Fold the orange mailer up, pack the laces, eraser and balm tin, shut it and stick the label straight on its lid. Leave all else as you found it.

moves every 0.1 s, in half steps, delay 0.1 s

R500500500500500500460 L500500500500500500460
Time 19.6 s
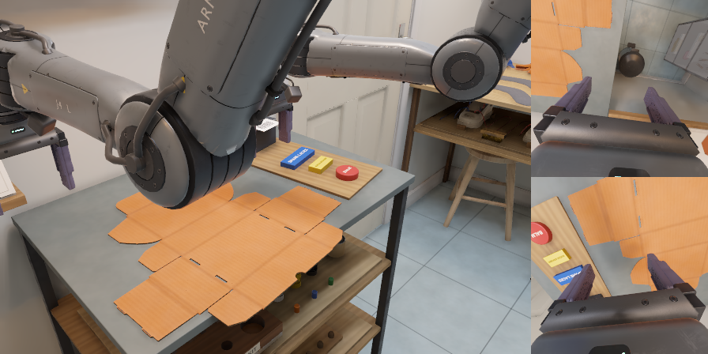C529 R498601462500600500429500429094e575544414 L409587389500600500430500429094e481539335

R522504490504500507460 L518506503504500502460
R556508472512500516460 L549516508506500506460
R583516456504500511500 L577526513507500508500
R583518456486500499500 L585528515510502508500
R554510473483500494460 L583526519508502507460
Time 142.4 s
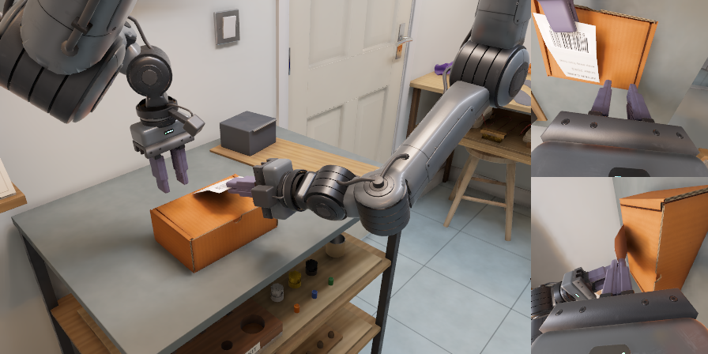C529 R481603426423526558518597481000e587549422 L455602427505600504426506433030e451525350

R508530494 L561510557495498507500
R507530492 L551518546495498507500
R505526496 L539528535
R501516497 L518538518498500501500
R499506498 L505542506
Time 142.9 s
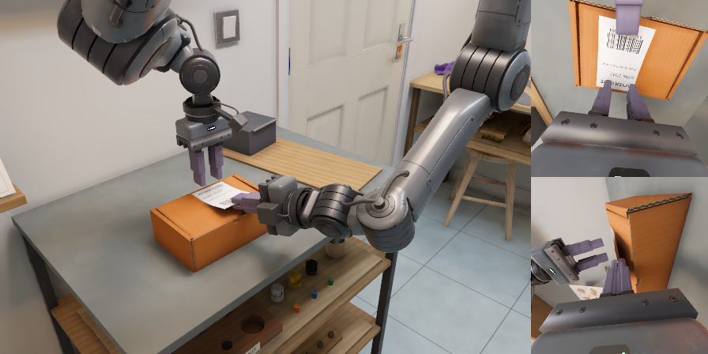C529 R483610424423526558518597481000e585550418 L469608440500600500427500432030e460521367

L500532500
R500500500498500501512 L499518498
R500498500 L500510500
R500496500 L500510500
R502496499
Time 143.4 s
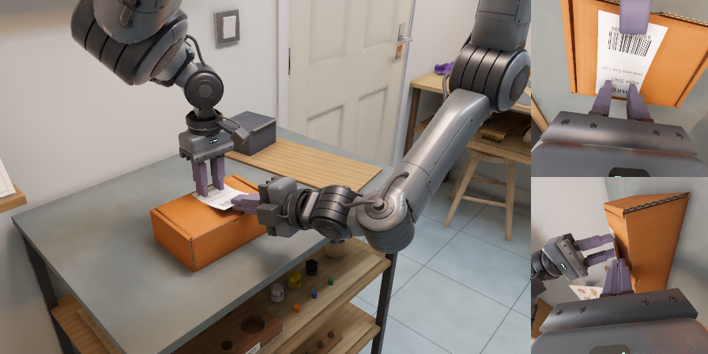C529 R483611424422526558518596481007e585550418 L469613440500600500427500432029e463521369

R503496501502500499500
R501496502
R503498496
R521500479
R538502464
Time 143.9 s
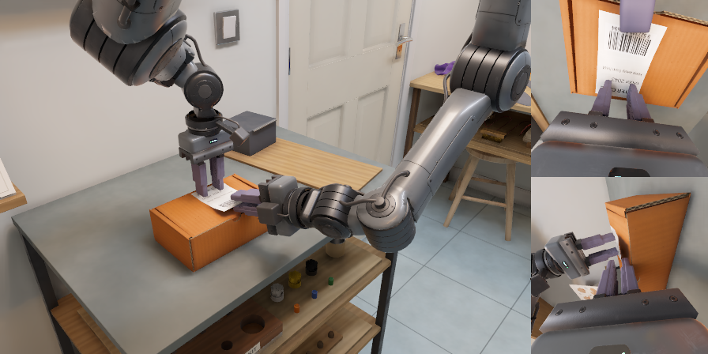C529 R483610423423526558518597481012e586550418 L468613440500600501427500432029e463522369

R535508467e526500467
R520516482e516500468 L505510496
R503522501 L516510483
R493524512 L531512467
R493516508 L537512458
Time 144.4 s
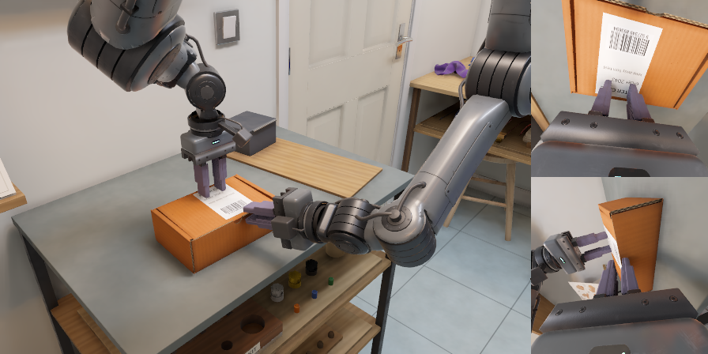C529 R489614419423525558518597481012e589550411 L470613439500600501427500432030e463523367

L538512455
L539512452
L539512452
L540512454
L537512458
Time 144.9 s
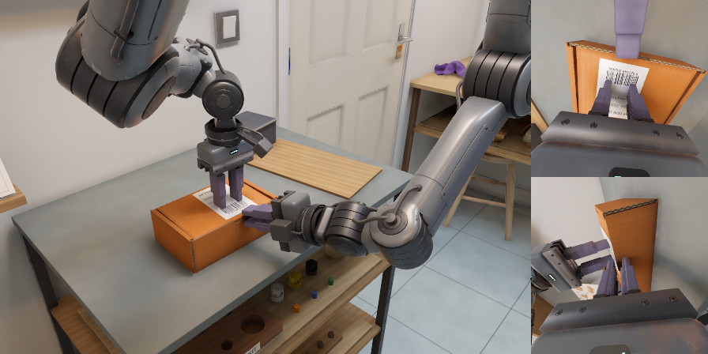C529 R488615419423526558518596481013e588550411 L479614429499600502427501431030e462529358

L528512466
hold
hold
hold
R521488497500500500540 L498484487496502497540
